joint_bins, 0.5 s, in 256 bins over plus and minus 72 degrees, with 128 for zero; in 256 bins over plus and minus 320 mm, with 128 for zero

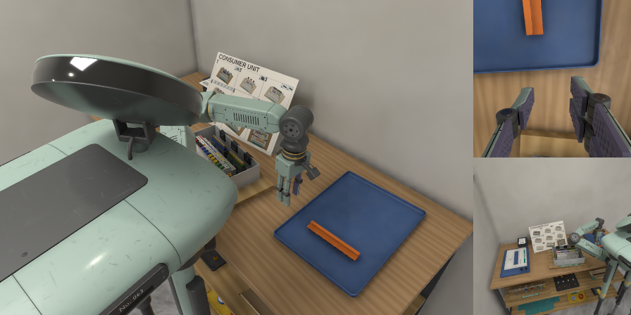R joints -56 112 65 129 57 95 21, 531 -88 116, 0 1 -100, -98 18 1, 40. Torso joints 569. Base. Camera -88 -453 829, 57 53 -63, 65 -76 -4

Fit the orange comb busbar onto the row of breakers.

171 126 142 112 139 127 99 85 128 128 128 128
